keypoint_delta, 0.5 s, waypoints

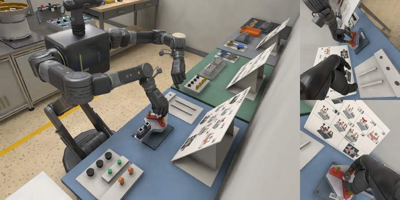R 92 650 701, 0 100 0, 77 0 -64, 20, tips 14 22 124, 15 71 126, 6 43 72, -10 41 62, -22 39 56. L 210 609 903, 39 91 -15, 36 0 93, 29, tips 15 -16 125, 15 -77 125, 7 -43 74, -10 -40 66, -22 -39 59. Base. Camera 1613, 5 63 78, 100 -7 0

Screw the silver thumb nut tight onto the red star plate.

R499509500492499493512499509t500500500i500499500m500500502r500500503l500500503 L500500500502499505499499496t500500500i500500499m500499500r500501500l500500500 B500500500
